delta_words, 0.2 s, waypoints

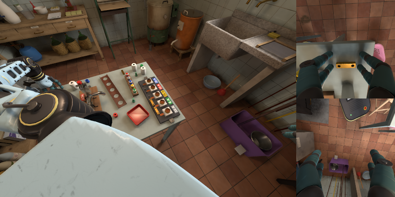R 456 293 22, 0 100 0, -54 0 84, 112, tips 19 -66 131, 19 66 131, -19 66 131, -19 -66 131. L -603 531 396, 0 100 0, -37 0 93, 61, tips 19 40 131, 19 -37 131, -19 -39 131, -19 38 131. Base. Head 35 57. Camera 548, 0 84 54, 100 0 0

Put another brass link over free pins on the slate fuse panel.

R right 0 tipaway 0 L right 3 up 19 away 1 cw 16 close 1t500499500i500500500m500500500r500500500
